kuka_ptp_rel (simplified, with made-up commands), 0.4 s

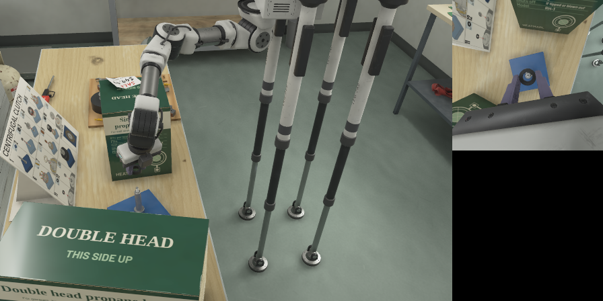R joints -25 101 -106 63 -84 99 146, 647 466 212, 17 -32 -93, -87 -49 1, 32. Torso joints 677. Base. Camera 556 1378 1035, -14 -76 -64, -99 13 6

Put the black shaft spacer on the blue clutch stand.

PTP_REL {A1 -1.94, A2 -1.82, A3 -0.80, A4 -2.97, A5 -0.99, A6 -1.31, A7 -1.11}
GRIP(22.1)
